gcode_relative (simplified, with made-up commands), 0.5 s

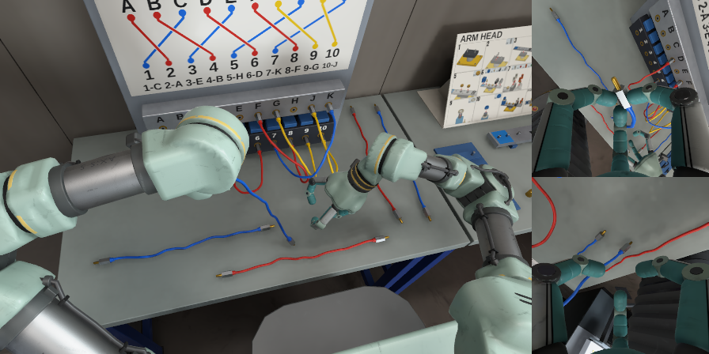R 412 -60 995, 8 42 -90, -93 -29 -22, 42, tips 0 -29 133, 25 15 133, -25 15 133. L 429 199 1209, 50 13 -85, 86 -1 51, 14, tips 0 17 133, 11 -7 132, -12 -7 132. Base. Camera 74 168 1698, 55 -16 -82, -23 -97 3

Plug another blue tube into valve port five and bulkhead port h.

T1 G91 G1 X-10.8 Y29.9 Z-87.4 A-14.2 B0.4 C-8.6 S41.8
T2 G91 G1 X0.2 Y0.6 Z-0.2 A0.0 B0.0 C0.0 S0.6
